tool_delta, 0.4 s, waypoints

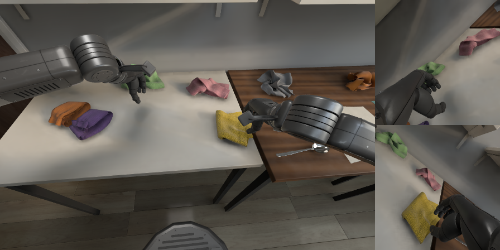R 201 381 301, -1 99 13, -1 -13 99, 28, tips 15 26 124, 21 68 126, 4 68 126, -13 69 121, -28 71 109. L -161 354 408, 0 100 5, -9 5 -99, 36, tips 15 -22 125, 21 -72 126, 4 -72 125, -12 -73 121, -27 -75 109. Base. Head -5 42. Camera 467, 1 79 61, 100 -1 0

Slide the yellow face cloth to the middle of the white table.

R602625487506501493499t500500500i500500500m500500500r500500500l501500500 L500500500500500500499t500500500i500500500m500500500r500500500l500500500 B500500500
